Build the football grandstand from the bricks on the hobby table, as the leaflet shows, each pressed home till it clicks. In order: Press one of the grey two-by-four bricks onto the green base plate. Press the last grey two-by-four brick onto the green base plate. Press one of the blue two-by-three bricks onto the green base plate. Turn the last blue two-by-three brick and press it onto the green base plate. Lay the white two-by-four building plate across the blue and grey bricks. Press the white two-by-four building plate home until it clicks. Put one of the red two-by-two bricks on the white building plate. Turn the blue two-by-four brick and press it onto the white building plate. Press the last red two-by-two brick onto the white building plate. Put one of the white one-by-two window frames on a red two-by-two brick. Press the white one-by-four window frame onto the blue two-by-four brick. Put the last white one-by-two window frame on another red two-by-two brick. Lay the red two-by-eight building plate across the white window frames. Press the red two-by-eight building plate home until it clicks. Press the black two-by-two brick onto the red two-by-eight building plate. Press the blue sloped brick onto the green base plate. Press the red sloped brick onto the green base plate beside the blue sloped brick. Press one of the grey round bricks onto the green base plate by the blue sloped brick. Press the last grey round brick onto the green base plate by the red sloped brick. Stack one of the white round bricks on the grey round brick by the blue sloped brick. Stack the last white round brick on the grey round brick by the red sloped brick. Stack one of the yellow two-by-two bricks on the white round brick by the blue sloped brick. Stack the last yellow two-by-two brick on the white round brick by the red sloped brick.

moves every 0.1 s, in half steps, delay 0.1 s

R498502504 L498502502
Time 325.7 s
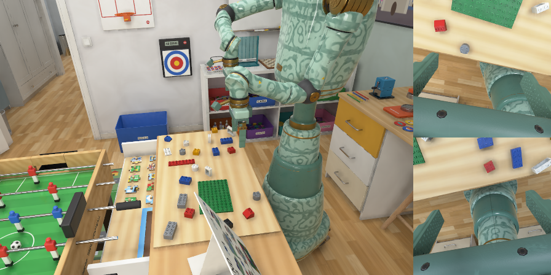C529 R522615549499600501488499599110e519541622 L525629477500600500488500599110e588595502

L493502505500502500500
L482500514502508502500
L464496530503516506500
L446492550505528509500
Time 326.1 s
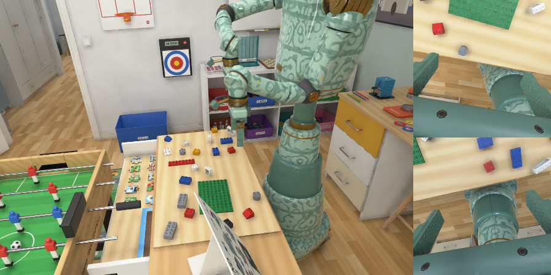C529 R522615549499600501488499599110e519541622 L523629479498600501493499600110e587595502

L431488571507540513500e483494476
L423486588508550515500e477492469
L422484604508558515500e471488469
L428486617506564515500e467486468
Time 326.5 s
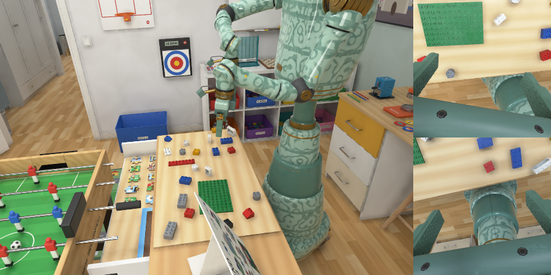C529 R522615549499600501488499599110e519541622 L506625498489599509531495595110e578591498

L440492622507570513500e466482466
L454500620505572511500e464480462
L469512609501572508500e467478458
L483526591499570506500e469476456
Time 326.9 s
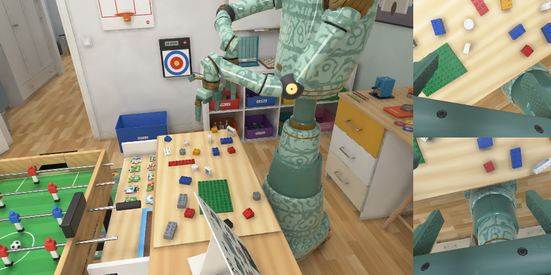C529 R522615549499600501488499599110e519541622 L497624520488598516571498570110e570587495

L494538568498564502500e471474452
L501550540494558499500e475472451
L504556515490552499500e478472449
L503558490488544497500e482472448
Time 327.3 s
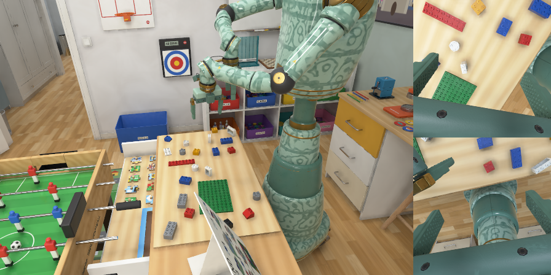C529 R522615549499600501488499599110e519541622 L497633532495599514597502525110e558577488

L501558470488538497500e484472446
L497552455488530497500e490474447
L494546447488524497500e494476449
L492538447490518499500e498480451
